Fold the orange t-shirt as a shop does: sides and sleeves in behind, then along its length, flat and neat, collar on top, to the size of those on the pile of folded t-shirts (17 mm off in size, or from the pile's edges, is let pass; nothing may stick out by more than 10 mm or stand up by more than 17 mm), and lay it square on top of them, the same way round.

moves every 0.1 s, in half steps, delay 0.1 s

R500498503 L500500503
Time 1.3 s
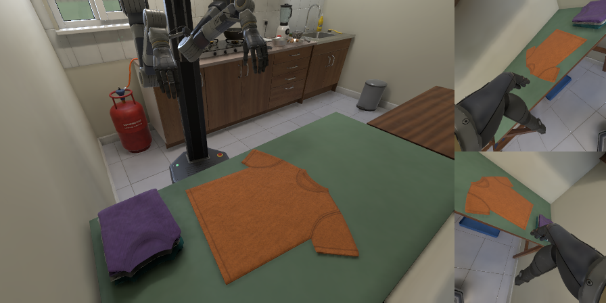C538 R450572439500600500534500406096t515488623i521606624m504606625r487607622l472604602e408580500 L524564476500600500466500594096t515512623i521394624m504394625r487393622l472396602e457553518

B503499502
B512497509
B523494517
B534492524
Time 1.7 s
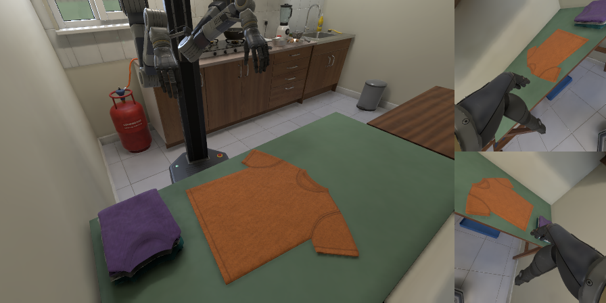C538 R453571437500600500536500407096t515488623i521606624m504606625r487607622l472604602e409580497 L526563476500600500464500593096t515512623i521394624m504394625r487393622l472396602e457553516

B542490530
B548489534
L501500499 B551489537
B551489537
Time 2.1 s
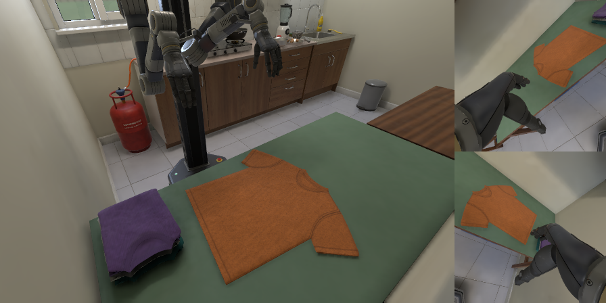C538 R468572417500600500545500411096t515488623i521606624m504606625r487607622l472604602e417580476 L537564463500600500455500589096t515512623i521394624m504394625r487393622l472396602e464553499

B547490535
B542491531
B534492525
B525494518
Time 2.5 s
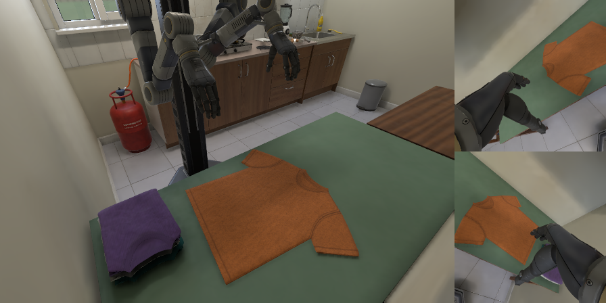C538 R486572400500600500554500416096t515488623i521606624m504606625r487607622l472604602e430580453 L550564452500600500446500584096t515512623i521394624m504394625r487393622l472396602e474553481

B513497510
hold
hold
hold
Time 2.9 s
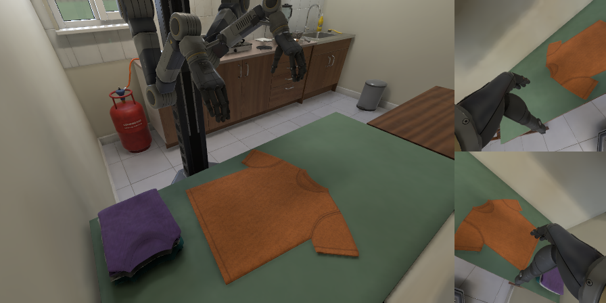C538 R491572396500600500556500417096t515488623i521606624m504606625r487607622l472604602e435580445 L553564450500600500444500583096t515512623i521394624m504394625r487393622l472396602e477553475

hold
hold
hold
hold
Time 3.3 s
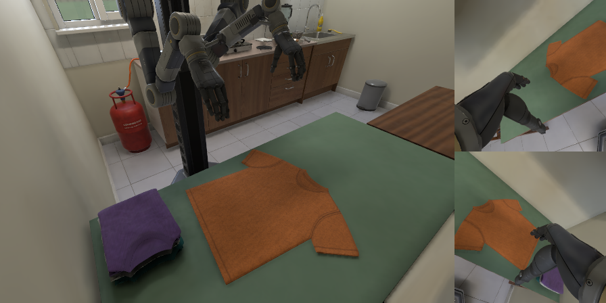C538 R491572397500600500556500417096t515488623i521606624m504606625r487607622l472604602e434580445 L553564451500600500444500583096t515512623i521394624m504394625r487393622l472396602e477553475

hold
R498498506
hold
R500500497t500501500i500499500m500499500r500499500 L501502496t500499500i500501500m500501500r500501500
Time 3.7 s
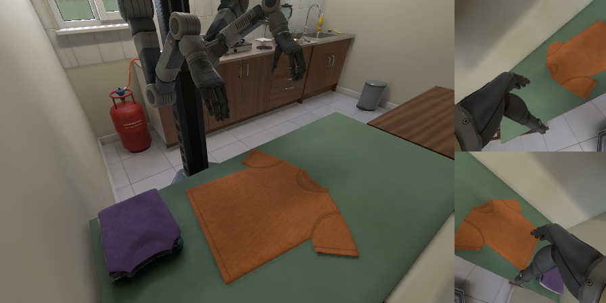C538 R490572397500600500556500417096t515488623i521606624m504606625r487607622l472604602e434580445 L553563451500600500444500583096t515512623i521394624m504394625r487393622l472396602e477553475

R496502489 L503508484
R489506479500502500500t500504501i500497501m500496500r500497500l500498501 L505514473500502500500t500496501i500503501m500503500r500503500l500502501
R482512468500504500500t500502501i500499501m500498500 L506522460500504500500t500498501i500501501
R478520459500504500500t500504501i500496501m501500500r500496500l500497502 L509530447500504500500t500496501i500504501m500501500r500505500l500503502
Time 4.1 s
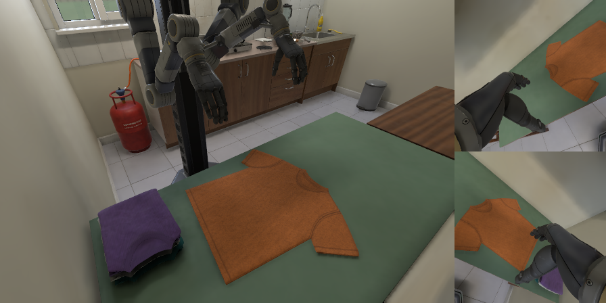C538 R489573393500600500555500417096t515490624i521604625m504604625r488604622l472603603e434580445 L554566446500600500445500584096t515510624i521396625m504396625r488396622l472397603e477554475

R476526452500506500500t500508501i500495501m500500501r500497500 L512540436499504499500t500492501i500505501
R476534449500506500500t500503500i500501500m500497500l500501500 L513548431499504499500t500497500i500499500m500503500r500502500l500499500e506504500
R476538449499506499500t500502500i500502499m500496500r500496500l500497501 L511552433499506499500t500498500i500498499m500505500r500504500l500503501
R477540453497506500500t500503500i500497499m500491500r500495500l500496502 L510552437499506499500t500497500i500503499m500505500r500505500l500504502
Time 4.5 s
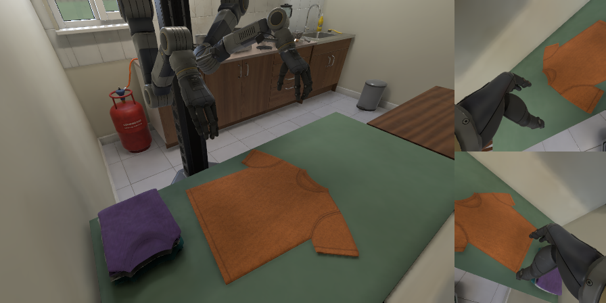C538 R484580382500600501552501414089t515496625i521598627m504602626r488601622l472601604e432580445 L556576431500600501448499585088t515504625i521402627m504398625r488399622l472399604e479555476

R479544457t500512501i500499500m500499500r500498500l500498501 L509554444499506499500m500505500r500505500l500505502
R479548460500506500500t500502500i500505499m500499500r500498500l500497501 L508558448t500496500i500506498m500505500r500505500l500504502
R482550463500506500500t500503500i500499499m500496500r500495500l500496502 L508560451499504501500t500496500i500500499m500505500r500505500
R487552467499506499500t500501499i500491499m500489500l500495502 L506560454499506501500t500496500i500502500m500505500r500505500l500503501e517504496
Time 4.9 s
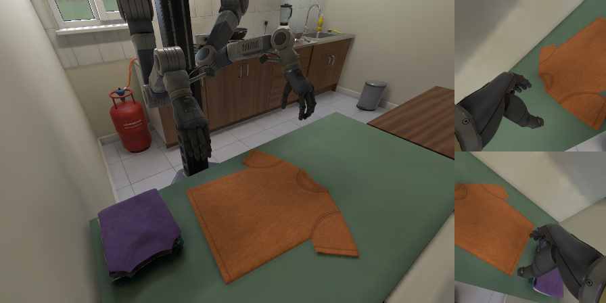C538 R479590372500600501548501412081t515502625i521599626m504598626r488596622l473593608e429581447 L558588418500600501451499587078t515500625i521409626m504405625r488406622l473408608e482557476

R487554470499506499500r500495500 L506562460499506499500t500496500i500504500m500505500r500505500e517506499
R488556474t500503500i500498500m500495500r500495500l500497501 L504564466t500496500i500504500m500505500r500504500l500503501e516510503
R490558478499502501500t500501500i500501500m500500499r500495500 L504568471499502499500t500496500i500503500m500505500r500503500e517512505
R490564481t500512500i500494500m500497499r500495500l500498500 L501570474t500497500i500503500m500504500r500502500l500502500e519512503
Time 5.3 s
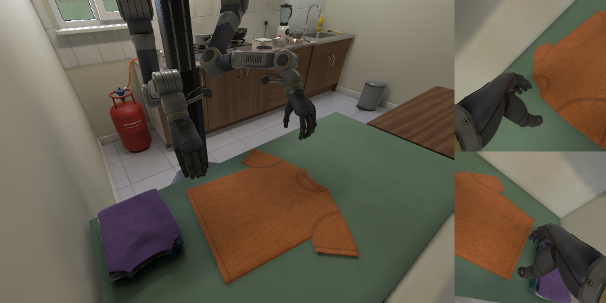C538 R476603365500600501545500411069t515505624i521590626m504588626r488589622l472589609e428582449 L559603409500600501455499589068t515495625i521412626m504411625r488412621l472411609e486559475

R492572482t500502500i500500499m500497500r500498500 L501574477t500493500i500504500m500502500e521512503
R493572483t500501500i500497500r500498500l500499500 L502572480t500499500i500501500m500502500r500502500l500501500e521510503
R495566488i500498500 L502564486t500494500i500503500m500503500e520508502
R497554495t500501500i500499500 L499552492t500490500i500506500m500505500
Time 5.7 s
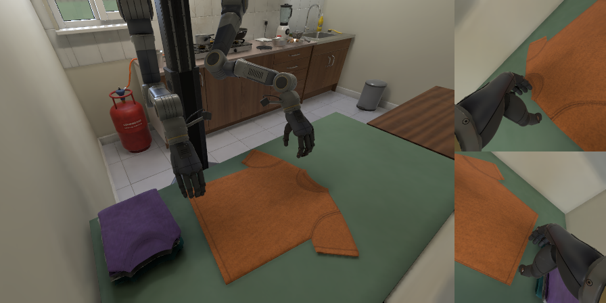C538 R475618360499600500545501411062t515509625i521587625m504585625r488586622l472587609e427582451 L560619404500600500455499589060t515490625i521415626m504415625r488414621l473412609e490561476

R497538497t500507500i500498500m500499500 L498538496t500499500i500501500m500501500
R499522499t500501500i500499500 L500522500t499505500m500499500
R499508501t500498500i500498500
R500500503
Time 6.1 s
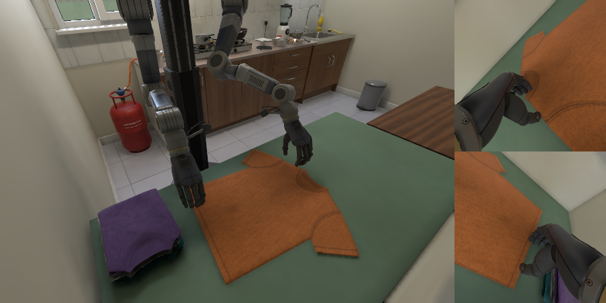C538 R474626359500600500545500411058t515512625i521585625m504584625r488585622l473587609e427582451 L560627402500600500455500589057t515489625i521417626m504416625r488415622l473413609e493563477

L499498501
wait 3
R500496503 L500496503
R502496504
hold
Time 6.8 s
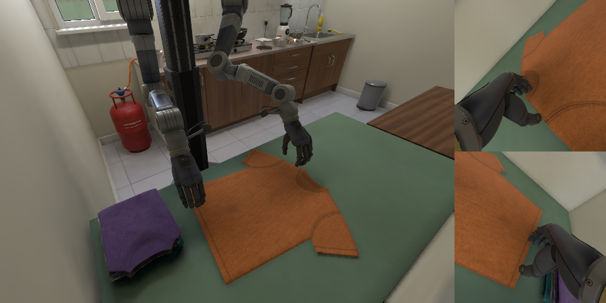C538 R474626359500600500545500411060t515509625i521584625m504584625r488585622l473587609e427582451 L560626402500600500455500589059t515491625i521416626m504416625r488415622l473413609e492563477

hold
hold
R499504501 L497506503
R499512501 L496512502
R500516503 L496516502
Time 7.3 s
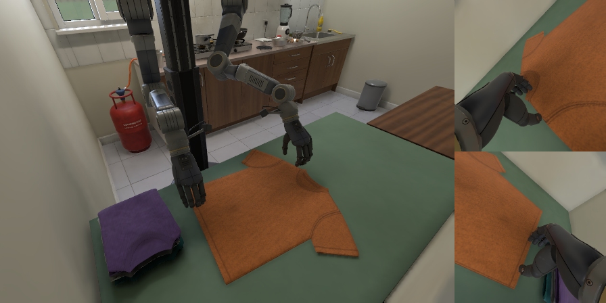C538 R474627360500600500545500411060t515509625i521584625m504584625r488585622l473587609e427582452 L560627402500600500455500589059t515491625i521416626m504416625r488415622l473413609e492563477

R500514503 L497516500
R500514503 L497514500
R499514501 L496514502
R499512501 L496514502
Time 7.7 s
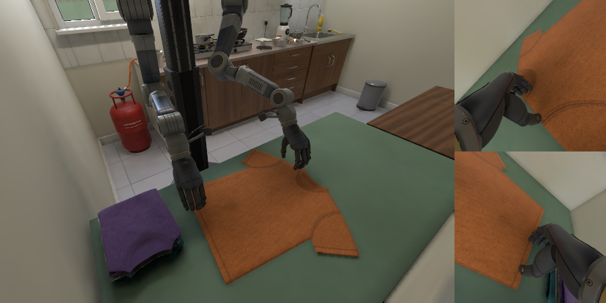C538 R474630360499600500545500411060t515509625i521584625m504584625r488585622l473587609e426582452 L559630402500600500455500589059t515491625i521416626m504416625r488415622l473413609e493564478

R500512503 L496512499
R500508503 L497506500
hold
L500500503
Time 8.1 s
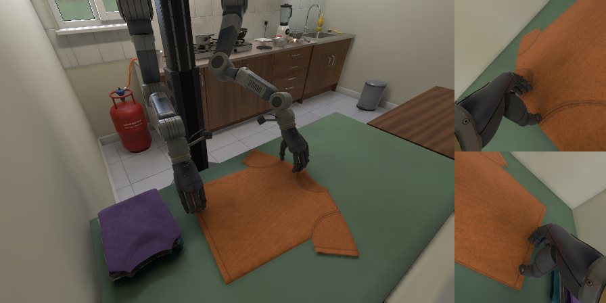C538 R474633360500600500545500411060t515509625i521584625m504584625r488585622l473587609e426583452 L558633401500600500455500589059t515491625i521416626m504416625r488415622l473413609e494564478

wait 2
R500500503 L500500503
R500502503 L500502503
R500504503 L500504503
R500506503 L500506503
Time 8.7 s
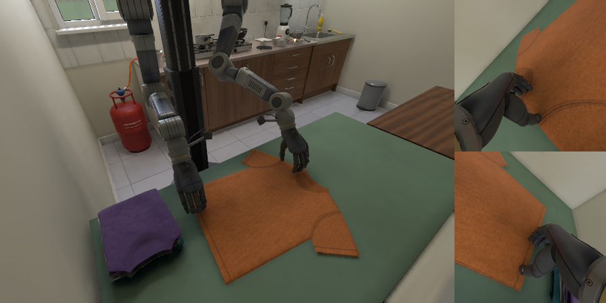C538 R474633360500600500545500411060t515509625i521584625m504584625r488585622l473587609e426583452 L558634402500600500455500589059t515491625i521416626m504416625r488415622l473413609e494564478

R499506501 L500506503
R499504501 L500504503
R501504501 L499504501
R501504501 L499506501
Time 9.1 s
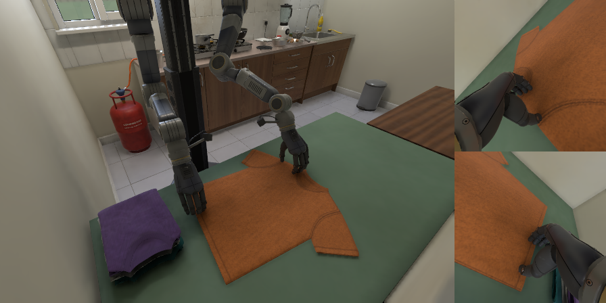C538 R474635360500600500545500411060t515509625i521584625m504584625r488585622l473587609e426583452 L558635402500600500455500589059t515491625i521416626m504416625r488415622l473413609e494564478

R500504503 L500506503
R500506503 L500506503
hold
L500508503t501500499i501499499
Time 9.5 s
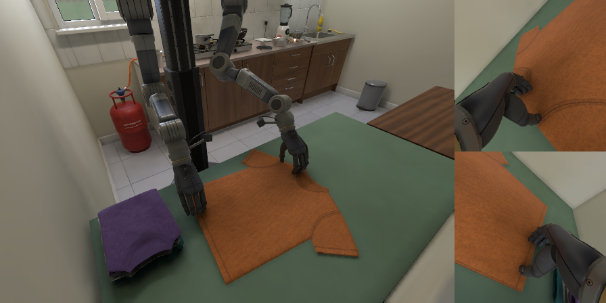C538 R474636360500600499545500411060t515509625i521584625m504584625r488585622l473587609e426582452 L558636401500600500455500589059t515491625i521417626m504416625r488415622l473413609e495564478

R500506503m499501500 Lm500499500
Ri501501500 L499506504t501499500i501498500
Lm499498501
Rt500501500m500502501
Lt501499500
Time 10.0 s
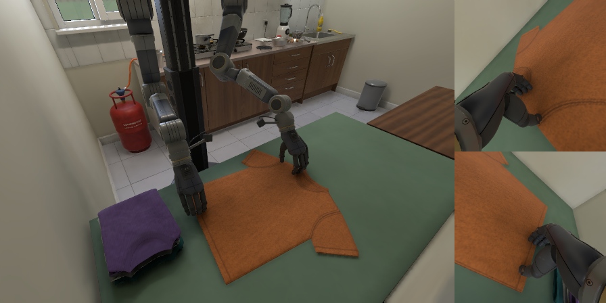C538 R474636360500600500545500411060t515509624i521584625m504584625r488585622l473587609e427582452 L558636402500600500455501589060t515491624i521416625m504416625r488415622l473413609e495565478

Li500499500
Lt501499500
hold
Rt500503500i500498500m500500501r500498500l500498500 Lr500503500l500503500
Rt501508500i500496500m500498500r500493500l500493500 Lt501492500i500504500m500502500r500506500l500507500
Rt501517499i499491500m500496500 Lt501485499i500508500m500504500
Rt501522497i499488499m500493499r500495500l500496500 Lt501480498i500510500m500505500r500504500
Rt501520497i500489499m500492499r500496500l500496500 Lt501480497i499511499m500507499r500503500l500502500
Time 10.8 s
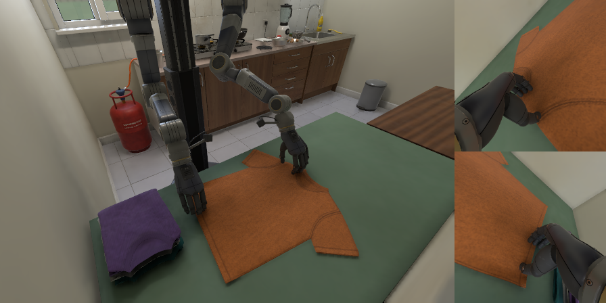C538 R475636359500600499545500411048t515517624i521579625m504582625r488579622l473580609e427582452 L558636401500600499455501589050t515484624i521420625m504417625r488420622l473420609e495565478

Rt501510498i500492499m500492499r500493500l500493500 Li500510499m500508499r500506500l500505500
R498506506t500502500m500494500r500493500l500493500 Lt500495499r500506500l500506500
Rt499496501i500498500m500498500r500497500l500498500 Lt500503501i500504500m500503500r500503500l500503500
Rt499490502i500502501m500502501r500503500l500504500 L498506506t499511502i500499500m500499501r500498500l500498500
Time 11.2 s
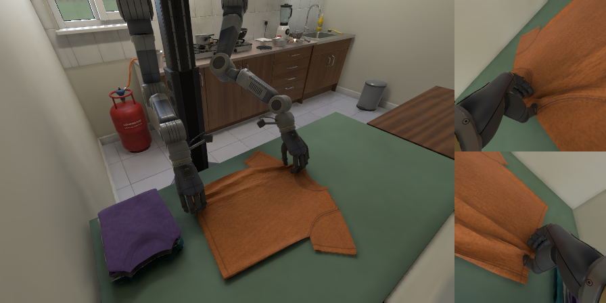C538 R475636359500600499545499411027t516531622i521572625m504573624r488572622l472573610e427582452 L558636401500600499455501589027t516468622i521427625m504425624r488427622l472425609e495565478

Rt499486502i500505501m500504501r500506500l500507500 Lt499514502i500496500m500497501r500495500l500495500
Rt499487501i500505500m500504501r500506500 Lt499513502
Rt500489501i501505500m500504501r500503500 Lt499511502i500496501m500497501
Rt500491501i501505500 L499508504t500511501i500496501m500497501
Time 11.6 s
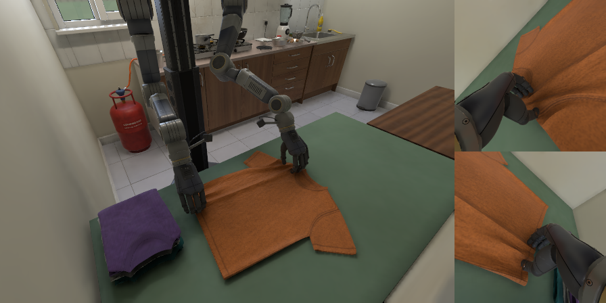C538 R474636360500600499545499411041t515520624i521575625m504576625r488578622l472580610e426582452 L558636401500600499455501589039t515478624i521424625m504424625r488422622l472421609e495565478

Rt500492501m500504501 Lt500511501
Rt500498500i500502500m500502500r500497500l500497500 Lt500508501i500500501m500500501r500502500l500502500
Rt500507499i500497500m500499500r500494500l500494500 L498508506t500507501
Rt501515498i499492500m500496500 Lt500499500i500501500r500506500l500506500
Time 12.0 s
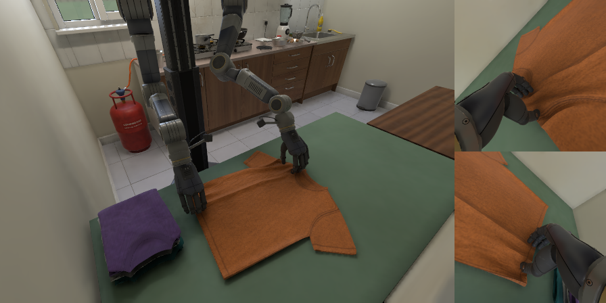C538 R474636359500600499545500411047t515516624i521579625m504577625r488576622l472578610e427582452 L558636401500600499455501589043t515482624i521423626m504424625r488423622l472421609e495564478

Rt502523495i499488498m500494499 L499508507t501491499i500505499m500502500r500506500
Rt502526493i499485497m500492498r500498500l500498500 Lt501486498i500507499m500503499l500504500
Ri500488498m500492499r500496500l500496500 Lt501479496i500511498m500506499
Rt500505499i500494499r500495500l500495500 L498506506t502476493i500514497m500509498r500502500l500503500
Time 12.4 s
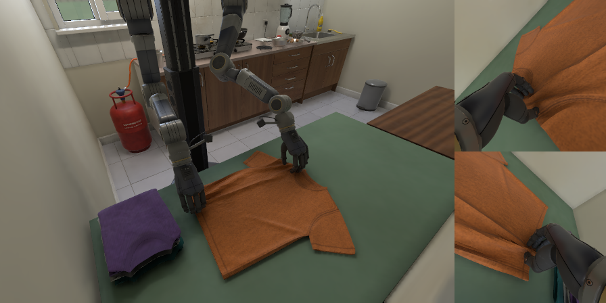C538 R475636359500600499545499411012t517541619i520566623m504571623r488571622l472573610e427582452 L558636401500600499455501589032t516473623i521427625m504425625r488429622l472427609e495565478

Rt499496503i500498501m500496501r500494500l500494500 Lt502481494i500514497m500509499r500504500l500504500
R498504506t499493504r500495500l500495500 Lt501491497m500507499r500505500l500505500
Rt499492504i500501501r500496500l500496500 Lt499500501i500504500r500506500l500505500
R498506506m500498500r500496500l500496500 L499506504t499504502i500502500m500502500l500505500
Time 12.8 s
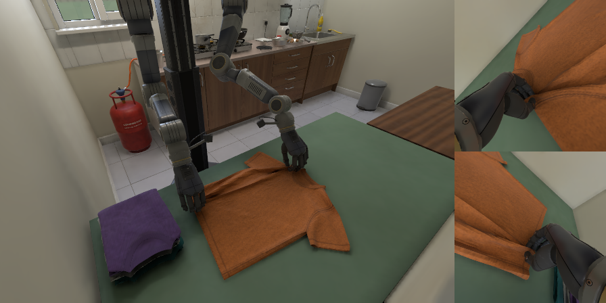C538 R475636359500600499545499411010t516540621i520563624m504567624r488564622l472566610e427582452 L558636401500600499455501589004t517455619i521438623m504434624r488433622l472432609e495565478

Rt500495502 Lt499506503i500501501m500501501r500504500
Rt500496501m500498501 Lt499507503i500499501l500503500
Rt500496501m500499501r500499500 L499508507t499507503r500502500
Rt500496501 Lr500502500
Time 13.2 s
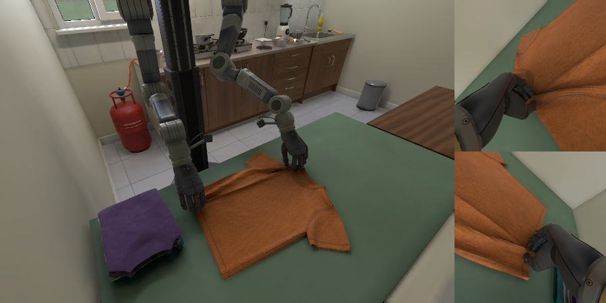C538 R475636359500600499545499411014t516535623i520564624m504566625r488561622l472563610e427582452 L558636401500600499455501589009t516462622i521439624m504435624r488438622l472436609e495565478

Rt499496501i501501501r500501500l500501500 Lt499505501i500498501r499500500l500499500
Rt499495501i501500501m500498500r500503500l500503500 Lt499508502m500501501r500497500l501497500
Rt500502500m500499500r499500500l501500500 L498508506t499509502i500497501m500502501r500497500
Rt501508498i500497499m500498499r500499500 Lt499509502i500497501m500502501
R499506504t501511497i500496498m500497499r500498500l500498500 L499508507t499508502i500497501l500499500
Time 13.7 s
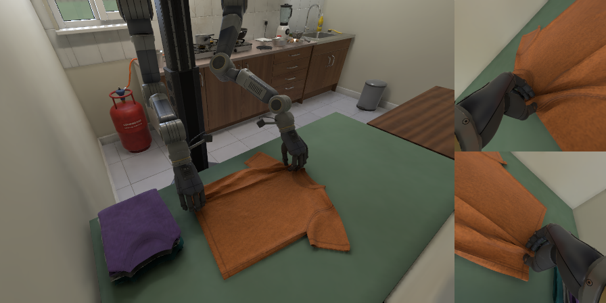C538 R474636359500600499545499411015t516534623i521563625m504565625r487562622l472564610e427582452 L558636401501600499455501589014t515466623i521438625m504435625r488436622l473434609e495565478

Rt501511496i500494498m500496499r500498500l500498500 L499508507t500503501i500500501m500503500r500502500l500502500
Rt501515494i499491497m500495499 Lt501493498i500503499m500502499r500505500l500505500
Rt501513495m500495499 Lt502483494i500508497m500505498r500505500l500505500
Ri499492498 L499506507t502479492i499511496m500506498r500504500
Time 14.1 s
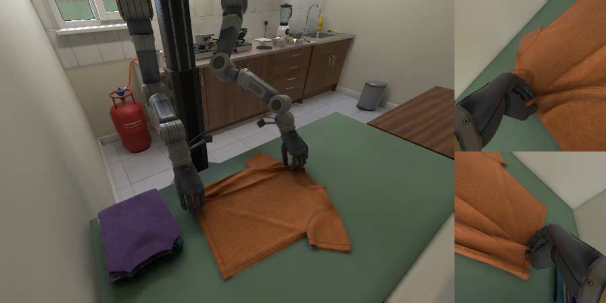C538 R475636359500600499545499411001t516545620i521560624m504561624r487560622l473562610e427582452 L558636401500600499455501589012t516465623i521439625m504437625r488439622l473437609e495565478

R498504506t502515493i500490497m500495499r500499500l500499500 Lt502481492i499511496m500506498l500502500
Rt502519491i500487496m501493498l500498500 L498506506t503475487i499516494m501508497
Rr500498500
R498506506t502517492r500498500l500498500 Lm500508497r500501500l500501500
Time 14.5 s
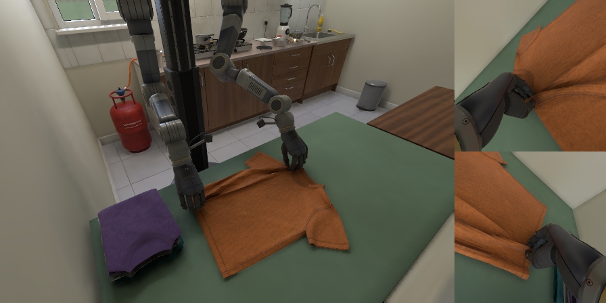C538 R474636359500600499545499411000t517545621i521560624m504560624r487559622l472561610e426582452 L558636401500600499455501589001t516457621i520441624m504440624r488442622l473440609e495565478

Rt502520490i499485495m500492498r500498500 Lt504474485i500519493m500509497r500502500l500502500
Rt502523487i499483494m500492497 Lt504472484i499520492
Rt503527484i499481492m500490496r500499500l500499500 L499508504t504471483i499521491m501510496r500502500
Rt504530481i499479491m500489495r500499500 Lt504469482i499522491m500510496l500501500
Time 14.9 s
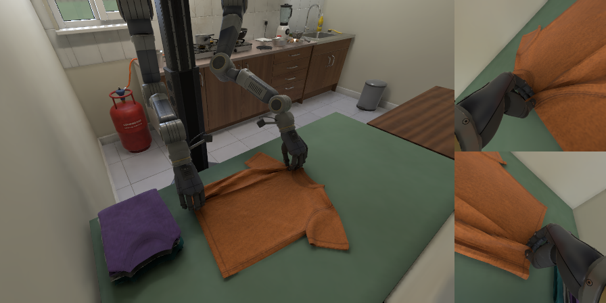C538 R474636359500600499545499411000t517545621i521560625m504560624r487557622l472559610e427582452 L558636401500600499455501589001t516456621i520441624m504441624r488444622l472442609e495565478

Rt504531481i499478491l500499500 Lt504469481r500502500l500501500
Rr500499500 Lt502468481m500511496l500502500
Rr500499500l500499500 Lt502467480m501512495r500502500
Rt504531480m501489495r500499500l500499500 L496506504t502466480
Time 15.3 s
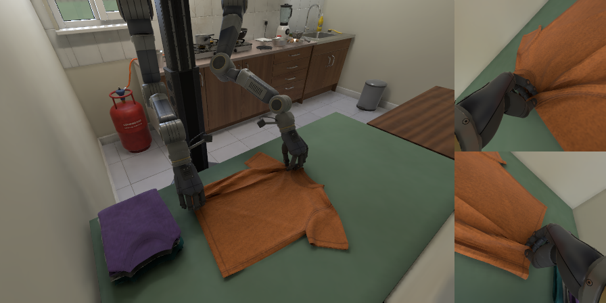C538 R474636359500600499545499411000t518546621i524560625m504559624r487556622l472558610e426582452 L559636401501600499454501589000t520457622i529443625m504441625r488445622l472444609e495565478

Ri496478490 Ll500501500
Li490520491m500513495
L495508503
Lr500501500
Rm501488495 Lt501465479l500501500
hold
Rt503532480l500499500 Li490520491
Rr500499500
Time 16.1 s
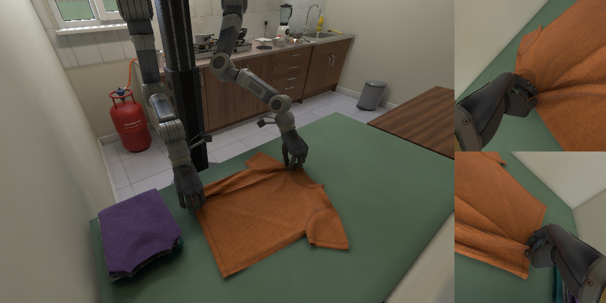C538 R474636359500600499545499411000t518546621i524560625m505559624r487555622l472557610e426582452 L558636401501600499455501589000t520457622i529443625m505441625r488447622l472446609e495565478

Li493523490
Li501525489m500512494
Lr500501500
Lm500513494
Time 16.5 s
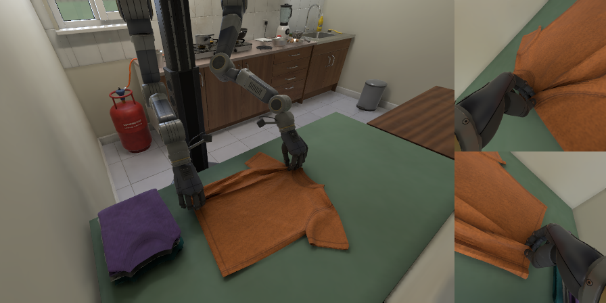C538 R474636359500600499545499411000t518546621i524560625m505559625r487554622l472556610e426582452 L558636401500600499455501589000t517456622i522441626m505442625r488448622l472446609e495565478

hold
Rt503530482i496478491
Rt500517491i496485495m499493497r500503500l500502500 Lt505465479
Rt498498501i495495499m499499500r500505500l500505500 Ll500501500
Rt499486504i494503501m499502501r500506500l500506500 Li498525489
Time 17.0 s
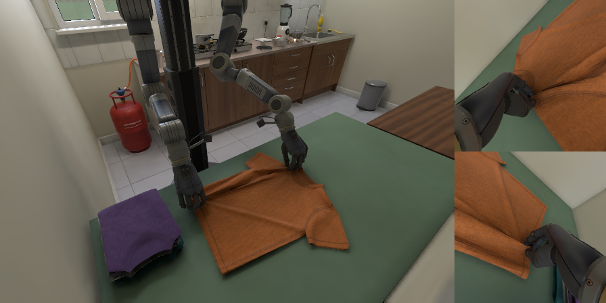C538 R474636359500600499545499411000t516547621i528557625m505558624r487555622l472556610e427582452 L558636401500600499455501589000t517456622i521441626m505442625r488448622l472446609e495565478

Rt501485504i497503501
Rt501487503i497503501m500502501 Li498526488
Rt500490502m500503501 Lt504465478
R497508503i499503500
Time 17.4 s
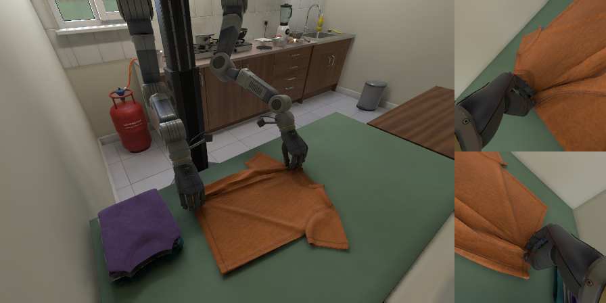C538 R475636360500600499545499411008t515536624i521559625m504559625r487560622l472562610e427582452 L558636401500600499455501589000t517456622i522441626m505442625r488448622l472447609e495565478

R497508503t500489501i499506500m500506501r500503500l500503500
Rt499489501i500507500
R498506506t499489501m500506501
hold
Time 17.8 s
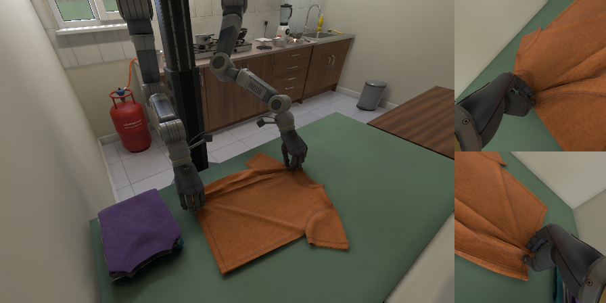C538 R475636359500600499545499411017t516531624i520563625m504563625r487563622l472565610e427582452 L558636401500600499455501589000t516456622i521441626m505442625r488448622l472447609e495565478

R499506504t499490500i501505500m501507500r500504500l501504500
Ri501505500
Rt499490499i501507500m500508500r500505500l500506500
Rt500492500i500506501m500506501
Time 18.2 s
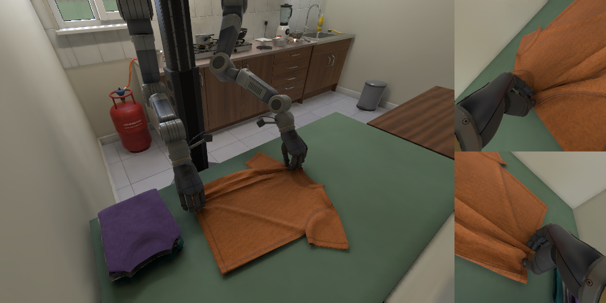C538 R474636359500600500545500411030t515523624i521568625m505568625r487566622l473568610e427582452 L558636401500600499455501589000t516456622i521441626m505442625r488448622l472447609e495565478

Rt500491500i500508501m500508501r500505500l500505500
Rm500507500
Rt501493500i500510500m500510500r500506500l500505500
Rt501496500
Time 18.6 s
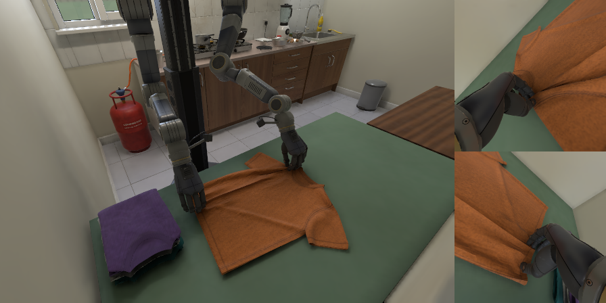C538 R474636360500600500545500411044t514515624i521573625m505575625r487572622l473574610e427582452 L558636401500600499455501589000t516456622i521441626m505442625r488448622l472447609e495565478

Rt501494500i500511499m499509500r500506500l500506500
Rt500496500m499506500
Rt500494499i500509499m499507500r500505500l500506499
Rt500495500m500505501
